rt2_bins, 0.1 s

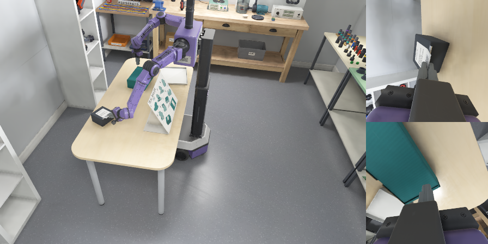R 501 -53 142, 0 0 -100, 90 -44 0, 0. L 482 640 91, 81 -30 -51, -47 18 -86, 6. Base. Camera -242 1954 1315, 11 -74 -66, -98 -19 6

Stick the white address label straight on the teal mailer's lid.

0 128 128 128 128 128 128 255 128 128 128 128 128 128 255 128 128 128
